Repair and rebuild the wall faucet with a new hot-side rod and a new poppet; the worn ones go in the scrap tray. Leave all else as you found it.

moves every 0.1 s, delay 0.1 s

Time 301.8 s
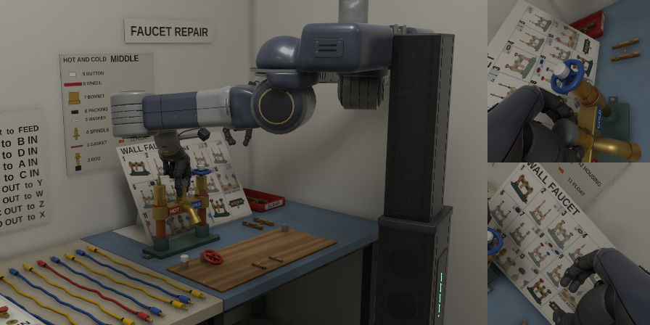C512 R495572679500600500412500547030t515524624i524569625m507569625r490540566l478539560e597519677 L456599637500600500496500400026t515474624i524433625m506434625r490458556l478458551e447532534

Re498501501 L502500498500469499500t501503500m500496500e501490506
L501500498500465500500i500498500r500500501l500500501e503503509
L501500499500462500500i500499500r500501504
L500499500500459500500t500501500i500499500r500501503l501502505e508498524
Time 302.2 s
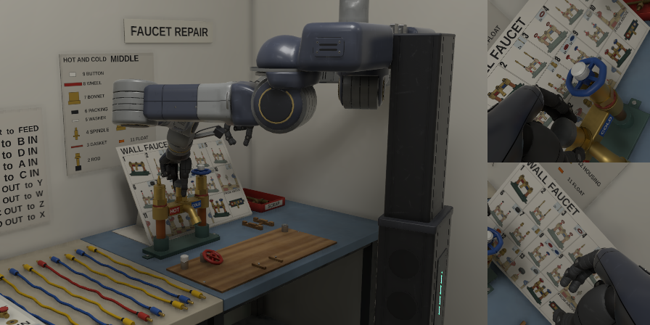C512 R495572679500600500412500547030t515524624i524569625m507569625r490540566l478539560e597519677 L456599637500600500539500408032t516477624i524430625m506430625r490458557l478458552e447530536

L500499499500453500500r500501506l500501503
L501499499500447500500t499500500m501499500l501503504e519501542
L501499499500445500500r500500504l501502503
L500499499499445501500r500500502l501501503
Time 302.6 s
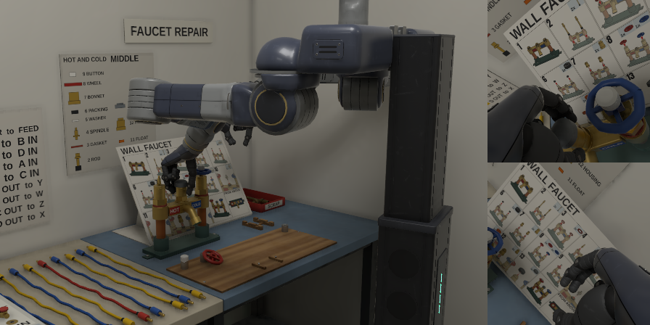C512 R495572679500600500412500547030t515524624i524569625m507569625r490540566l478539560e597520677 L456599637501600501590500456033t515477624i524429625m506429625r490460563l478461556e452530549

L501500498499444500500r500500502e535510546
L502501497499451500500r500500502
L502500497499472500500l500499501
hold
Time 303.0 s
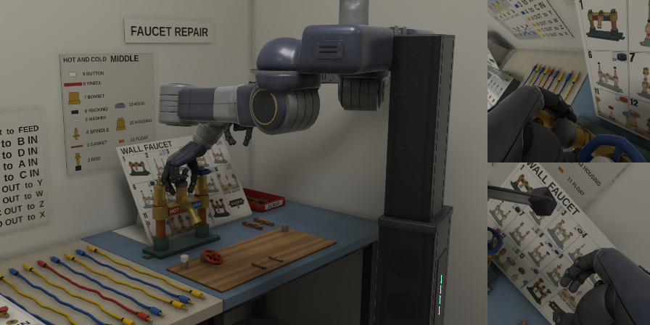C512 R495572679500600500412500547030t515524624i524569625m507569625r490540566l478539560e597520677 L456599637499600501596500530033t515477624i524429625m507429625r490460566l479461559e467534569

hold
hold
hold
L501500499500499500500t500499500i500502500m500502500
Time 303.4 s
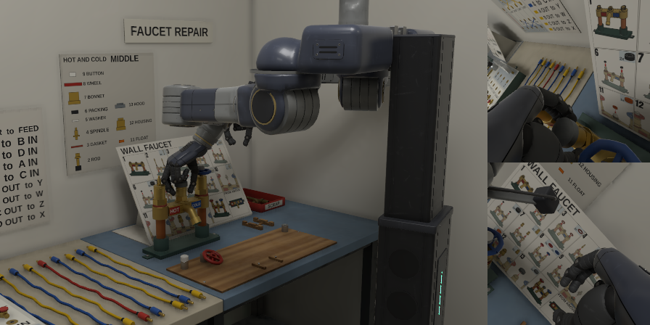C512 R495572679500600500411500547030t515524624i524569625m507569625r490540566l478539560e597520677 L456599637500600500595500530033t515477624i524429625m507429625r490460566l479461559e467534569

Lt500495500i500505500m500505500
L501499499500501500500
L500499498500502500500t500496500i500505500m500505500
Lt500496500i499500500m499500500
